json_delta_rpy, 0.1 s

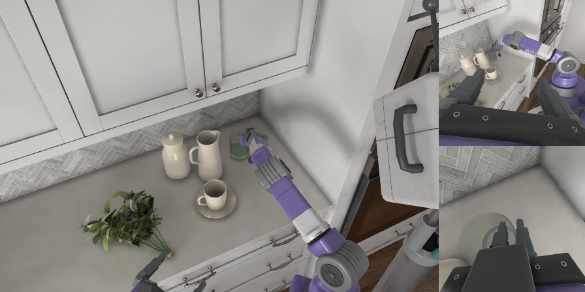R 484 -749 105, 37 -64 -67, -87 -50 0, 19. L 377 85 537, -13 -92 -36, -94 23 -25, 94. Camera 151 367 1304, 26 -63 -73, -94 -35 -4

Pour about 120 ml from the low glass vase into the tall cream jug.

{"right": {"grip": 0.00}}
